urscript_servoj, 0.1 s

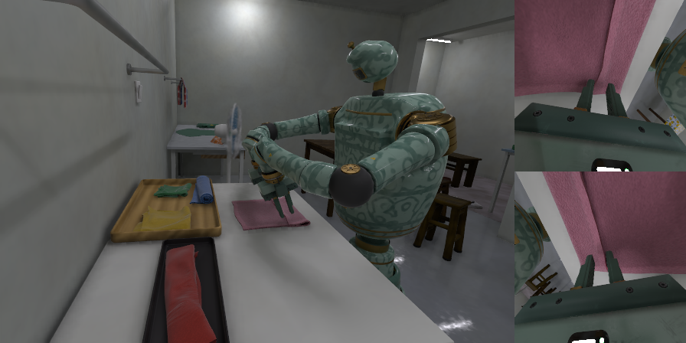R joints 83 24 -85 97 137 -119 24, 400 -76 41, -37 1 -93, 93 0 -37, 23. L joints 78 23 -78 97 138 -127 30, 397 72 41, -38 -2 -92, -92 -1 38, 23. Torso joints 298. Base. Camera 686 835 386, -23 -94 -26, -97 22 6
servoj([1.4517, 0.4249, -1.4760, 1.6951, 2.3907, -2.0736, 0.4109]) # right
rq_move(203) # right
servoj([1.3552, 0.4026, -1.3571, 1.6901, 2.4097, -2.2166, 0.5233]) # left
rq_move(201) # left
set_torso([0.298])
set_base([0.000, 0.000, 0.0000])

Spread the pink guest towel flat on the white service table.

servoj([1.4460, 0.4302, -1.4682, 1.7078, 2.3823, -2.0753, 0.4175]) # right
servoj([1.3548, 0.4050, -1.3580, 1.7011, 2.4020, -2.2142, 0.5295]) # left
set_base([0.000, 0.000, 0.0002])
